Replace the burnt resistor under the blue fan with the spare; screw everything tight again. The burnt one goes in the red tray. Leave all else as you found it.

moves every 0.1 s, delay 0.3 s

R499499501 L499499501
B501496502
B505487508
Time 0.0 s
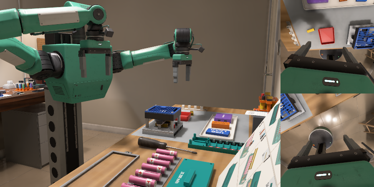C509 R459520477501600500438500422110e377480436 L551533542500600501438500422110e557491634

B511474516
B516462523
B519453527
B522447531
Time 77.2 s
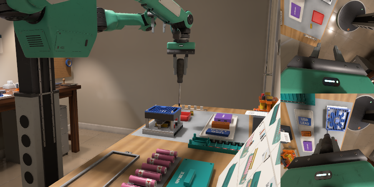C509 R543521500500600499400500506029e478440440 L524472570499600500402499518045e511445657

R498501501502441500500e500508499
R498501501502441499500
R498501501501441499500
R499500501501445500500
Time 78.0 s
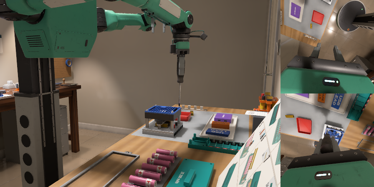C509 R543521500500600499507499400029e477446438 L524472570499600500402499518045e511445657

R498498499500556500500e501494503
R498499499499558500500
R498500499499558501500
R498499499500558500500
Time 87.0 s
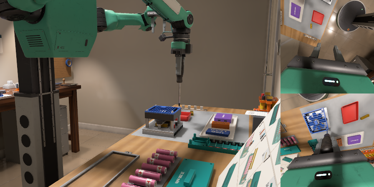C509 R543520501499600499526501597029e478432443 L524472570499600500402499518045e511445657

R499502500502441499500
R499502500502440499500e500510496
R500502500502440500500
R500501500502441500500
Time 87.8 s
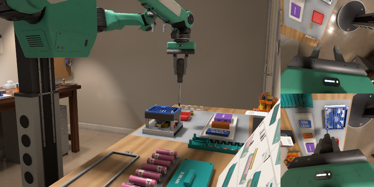C509 R543520500499600498401499517029e478439440 L524472570499600500402499518045e511445657

R499501501502440500500
R499501501502441500500
R498501501502441499500e500508498
R498500501502445499500
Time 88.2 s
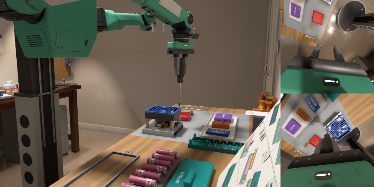C509 R543520500500600499425499434029e478443439 L524472570499600500402500518045e511445657

R498497501501465500500
R499493501501491500500
R498492500501522500500
R498496499500545500500
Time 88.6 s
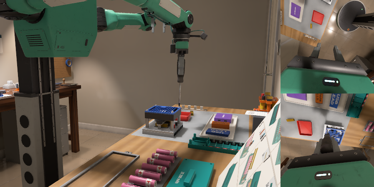C509 R543520500500600499507499400029e478445438 L524472570499600500402499518045e511445657

R498498498499555500500e501495504
R498499498499557500500
R498499499500557500500
R498498500500557500500e501493504
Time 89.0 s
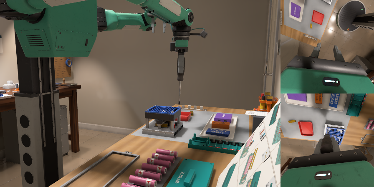C509 R543519501500600500477500403029e477444437 L524472570499600500402499518045e511445657

R498499499500557500500
R497499499500553500500
R498499499500533500500
R499498499500512500500
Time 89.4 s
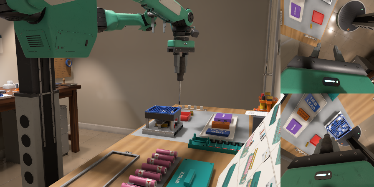C509 R543519500500600500411500454029e477441438 L524472570499600500402499518045e511445657

hold
R498499500
R498498500
R498496500
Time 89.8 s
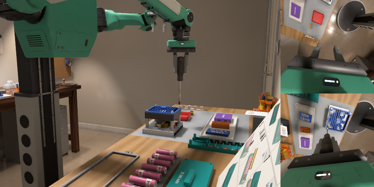C509 R543519500500600500400500504029e477439439 L524472570499600500402499518045e511445657

R498494500
R498495499
hold
hold
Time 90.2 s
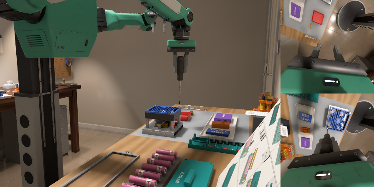C509 R543518500500600500400500503029e477439439 L524472570499600500402499518045e511445657

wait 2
R498503498
R498506496
R498506496
R498504498500496500500
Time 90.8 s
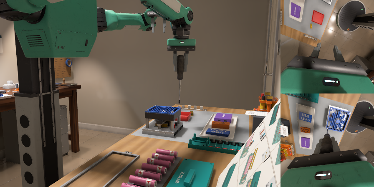C509 R543517500500600500400500503029e477439438 L524472570499600500402499518045e511445657

R498503500500477500500
R499503500500457500500
R499502499500447500500e502507503
R499501499500445500500
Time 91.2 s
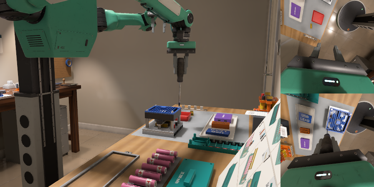C509 R543520499500600500400500501029e477440438 L524472570499600500402499518045e511445657

R498501499500445500500
R498501499500445500500
R498501499500445500500
R498501499500445500500
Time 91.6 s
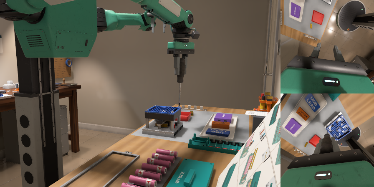C509 R543520500500600500425500434029e477442437 L524472570499600500402500518045e511445657

R498501499500445500500e501505502
R498501499500449500500
R498501499499468500500
R498501498499489500500
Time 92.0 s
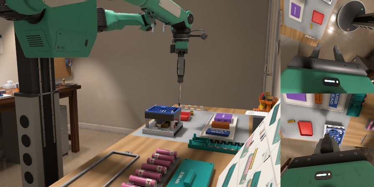C509 R543520500500600501508501400029e477446436 L524472570499600500402499518045e511445657

R498501498499498500500
hold
hold
R498496498
